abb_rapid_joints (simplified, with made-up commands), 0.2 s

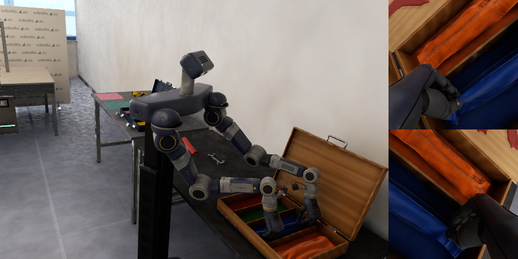R joints -43 38 28 67 -24 -87 42, 520 12 902, -31 22 -93, 86 -36 -37, 0, tips 14 37 125, 22 50 126, 4 51 125, -12 47 122, -28 49 110. L joints 13 55 -33 39 38 -77 -26, 615 186 902, -35 13 -93, -77 52 37, 0, tips 16 -36 125, 20 -51 126, 4 -50 125, -13 -47 121, -28 -50 110. Torso joints 687. Base. Camera 788 -1175 1799, -48 80 -35, 84 53 8
T_ROB_R: MoveAbsJ [-43.5,37.8,28.1,67.3,-24.2,-86.8,41.9], v10, fine, tool0;
T_ROB_R: g_MoveTo 0.0;
T_ROB_R: Set_thumb [13.8,36.7,124.9];
T_ROB_R: Set_index [21.5,50.4,125.7];
T_ROB_R: Set_middle [4.2,51.2,125.1];
T_ROB_R: Set_ring [-12.4,47.0,122.0];
T_ROB_R: Set_little [-27.9,48.5,109.6];
T_ROB_L: MoveAbsJ [13.4,55.2,-33.3,38.9,37.9,-77.3,-26.1], v10, fine, tool0;
T_ROB_L: g_MoveTo 0.0;
T_ROB_L: Set_thumb [16.4,-36.2,124.9];
T_ROB_L: Set_index [20.5,-51.5,125.9];
T_ROB_L: Set_middle [4.2,-50.4,124.6];
T_ROB_L: Set_ring [-12.9,-47.3,121.2];
T_ROB_L: Set_little [-27.9,-49.5,109.7];
Set_torso [687.1];
Set_base [0.0,0.0,0.0];

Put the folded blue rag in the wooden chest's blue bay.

T_ROB_R: MoveAbsJ [-44.3,36.9,28.1,68.0,-24.1,-86.6,42.6], v40, fine, tool0;
T_ROB_R: Set_thumb [17.6,62.9,114.2];
T_ROB_R: Set_index [19.6,36.9,120.4];
T_ROB_R: Set_middle [5.0,45.6,122.2];
T_ROB_R: Set_ring [-12.4,46.8,122.0];
T_ROB_L: MoveAbsJ [14.3,54.1,-33.5,40.6,37.6,-77.8,-26.1], v40, fine, tool0;
T_ROB_L: Set_thumb [18.0,-61.8,114.1];
T_ROB_L: Set_index [19.5,-35.6,119.8];
T_ROB_L: Set_middle [5.0,-45.4,122.1];
T_ROB_L: Set_ring [-12.8,-47.9,122.0];
T_ROB_L: Set_little [-27.8,-49.5,109.7];
Set_base [-0.2,0.0,0.0];
